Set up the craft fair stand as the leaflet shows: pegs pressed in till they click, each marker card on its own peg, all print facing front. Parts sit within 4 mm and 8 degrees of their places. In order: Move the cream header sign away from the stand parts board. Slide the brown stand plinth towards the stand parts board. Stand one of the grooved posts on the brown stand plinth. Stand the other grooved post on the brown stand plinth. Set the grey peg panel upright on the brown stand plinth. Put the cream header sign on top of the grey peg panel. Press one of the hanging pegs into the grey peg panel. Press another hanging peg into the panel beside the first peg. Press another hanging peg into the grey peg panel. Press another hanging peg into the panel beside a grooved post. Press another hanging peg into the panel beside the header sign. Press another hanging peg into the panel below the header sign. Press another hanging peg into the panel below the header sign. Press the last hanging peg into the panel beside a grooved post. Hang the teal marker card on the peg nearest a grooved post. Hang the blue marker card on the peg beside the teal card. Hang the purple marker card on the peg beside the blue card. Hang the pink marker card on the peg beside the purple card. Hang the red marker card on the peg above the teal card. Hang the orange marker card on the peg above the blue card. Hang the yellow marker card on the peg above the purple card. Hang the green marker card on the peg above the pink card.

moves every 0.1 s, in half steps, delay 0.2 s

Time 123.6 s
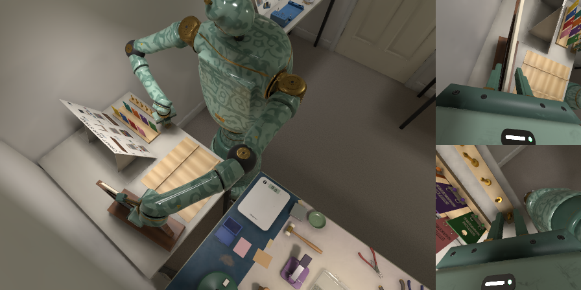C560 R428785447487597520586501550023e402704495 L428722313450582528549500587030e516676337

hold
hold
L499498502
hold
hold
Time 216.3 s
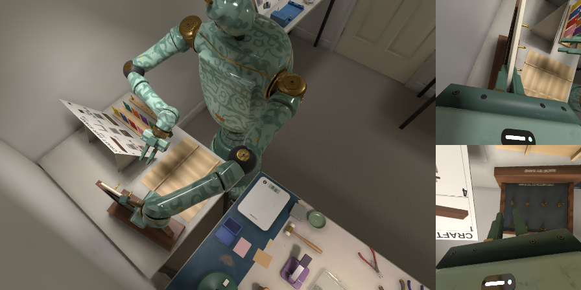C560 R418744372451559437586522454022e402702468 L428725313449581528549501587008e516678337

R462522599522506479500e482466588
R461522601521506480500e488464588
R461522601523508481500e493462586
R461520601523508479500
R461520601522508479500
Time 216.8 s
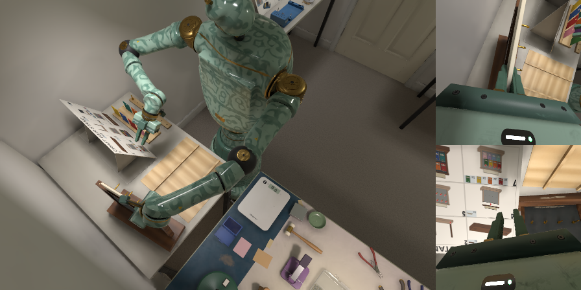C560 R408749399460578453587516453022e398693492 L428725313449581528549501587008e517678337

R463520602521506480500
R463520602523506479500
R462520599523508479500
R463518597521508480500
R464518600521506480500
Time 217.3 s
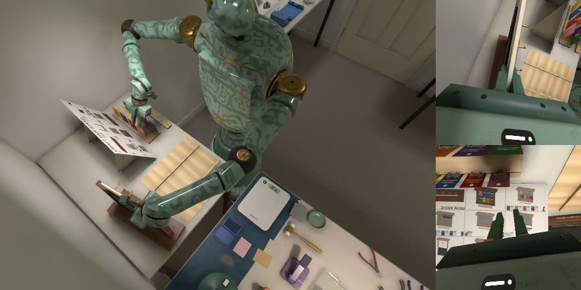C560 R398755427473592472586510451022e401685513 L428725313449581528549501587008e516678337

R463518602522506479500
R464518600522506479500
R464516600523506481500
R462516599523506481500
R462516599523508481500
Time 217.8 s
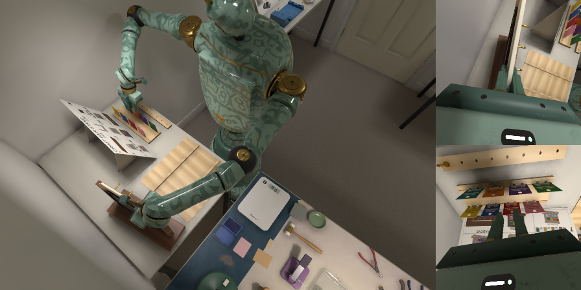C560 R387760457491599494585504447022e407679526 L428725313449581528549501587008e516678337

R465514598521508480500
R465514598521506480500
R464518593520506482500
R471536577518504488500
R479552556515504491500
